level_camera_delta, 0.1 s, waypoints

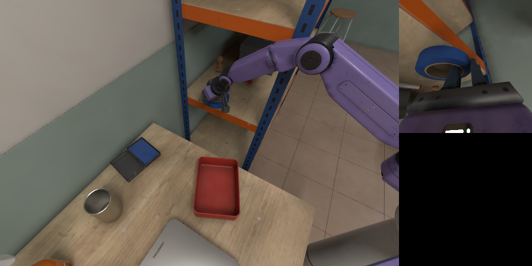R 40 550 617, -25 87 43, -86 0 -51, 26. Camera 572, 0 79 62, 100 0 0

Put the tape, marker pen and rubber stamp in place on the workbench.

R499499500500501500474
